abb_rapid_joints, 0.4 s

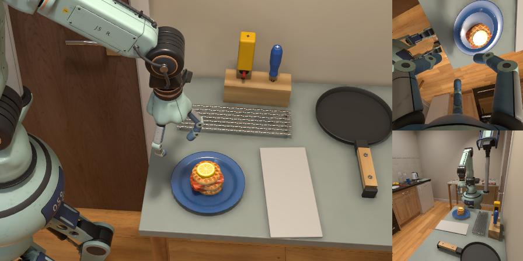R joints -7 0 117 -1 54 53, 367 42 192, 1 0 -100, 69 -72 1, 68, tips 0 -42 144, 36 21 144, -37 21 144. Torso joints 263. Base. Camera 517 -639 1039, -9 64 -76, 99 14 0
MoveAbsJ [-6.7,-0.1,116.9,-1.4,54.2,53.5], vmax, fine, tool0;
g_MoveTo 68.2;
Set_thumb [0.0,-42.1,144.1];
Set_index [36.2,21.2,144.1];
Set_middle [-36.6,21.0,143.9];
Set_torso [263.2];
Set_base [0.0,0.0,0.0];

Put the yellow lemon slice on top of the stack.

Stop;
